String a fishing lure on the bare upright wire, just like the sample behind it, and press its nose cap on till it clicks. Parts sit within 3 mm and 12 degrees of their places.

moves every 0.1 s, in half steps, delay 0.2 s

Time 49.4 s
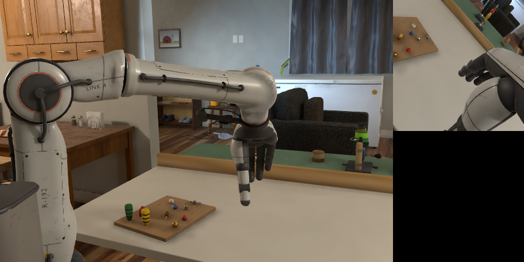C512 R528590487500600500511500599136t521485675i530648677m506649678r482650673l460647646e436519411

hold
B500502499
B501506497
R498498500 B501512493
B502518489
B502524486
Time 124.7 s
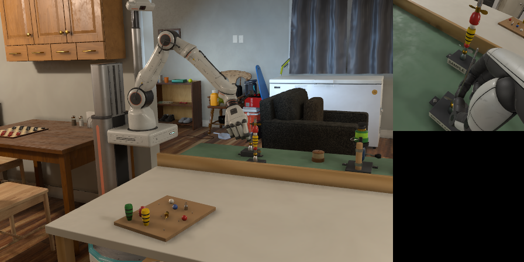C512 R561619721537593494484500401000t524557652i527575655m509563596r486559586l470557578e463495784

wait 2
R502496500i500499500
R502494500t500500499i500501500
Rt500499500
Rt500498500i500502500
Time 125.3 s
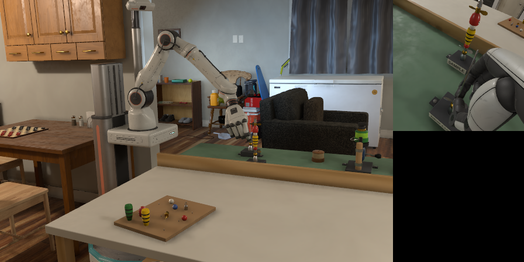C512 R561618721537593494484500401000t524556654i527575656m509563596r486559586l470557578e463495784

Rt501498500i500502500
Rt500497500i499503500
Rt501493500i499508500m500500503r500500503l500499502
Rt500494501i499508500r500498504
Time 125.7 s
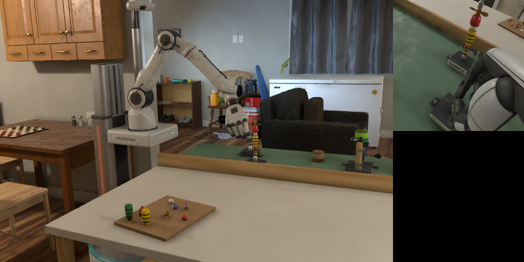C512 R561618721537593494485500401000t523554654i527577656m509563597r486559586l470557578e463495784

Rm500500503r500498505l500499502
Rm499500503r500498504l500500502
R496498500500494500500m499500503r500500503l500500502
R496498500500488500500m500500503r500500503l501500502
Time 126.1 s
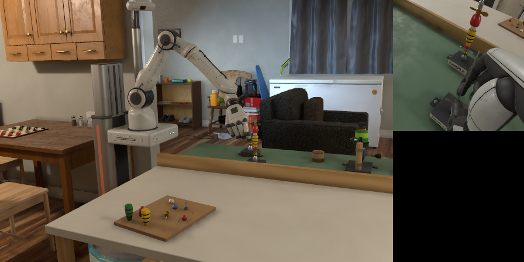C512 R561618721537593494485500401005t524548654i525585656m509563600r486557590l469556580e463495784

R496496500500482500500m500500503l501500502
R498498498500478500500t501500500l501500503
R496500498502478500500m500500502
R496500498502480500500
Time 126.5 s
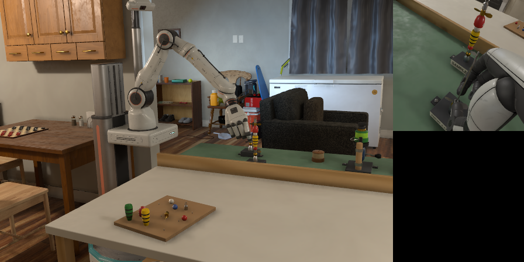C512 R561618721537593497493499400006t524547655i525586656m509562603r486557594l470556582e461494784

R498500500500486498500
R496504500500492498500m500500501
hold
hold
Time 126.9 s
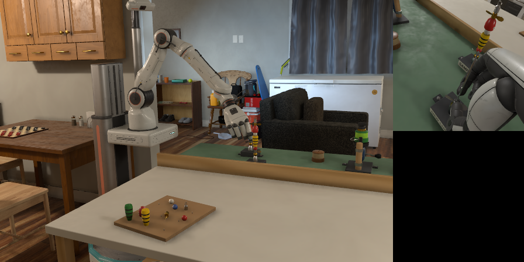C512 R561618721537593502506500400006t524547655i525586656m509562605r486557594l470556584e459493782

hold
Rt500505500i500495500
hold
hold
Rt500503500i501495500
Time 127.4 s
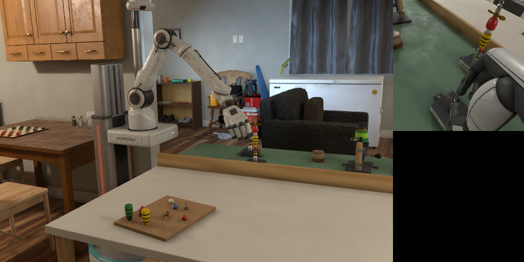C512 R561619721538593503509500400004t525548655i525585656m509562605r486557594l470556584e458493782

Ri501495500
Rt500503500i501495500
Rt500504500i500499500
Rt500501499i500497498m500500499r500500499
